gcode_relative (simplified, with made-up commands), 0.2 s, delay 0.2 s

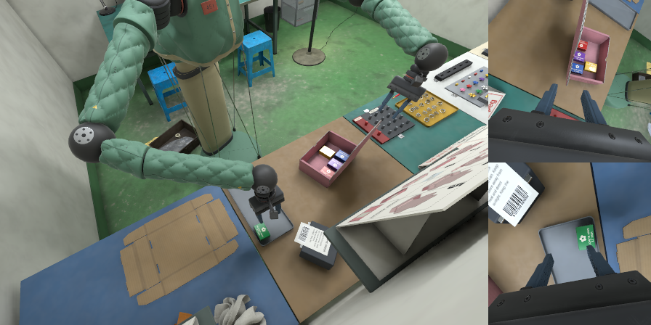R 777 -430 96, 16 -6 -99, -33 -94 0, 64. L 893 150 236, -11 -49 -86, -99 5 10, 46. Base. Camera 990 -685 905, -45 37 -81, 73 68 -9

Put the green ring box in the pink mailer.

T1 G91 G1 X-0.2 Y-6.3 Z-12.2
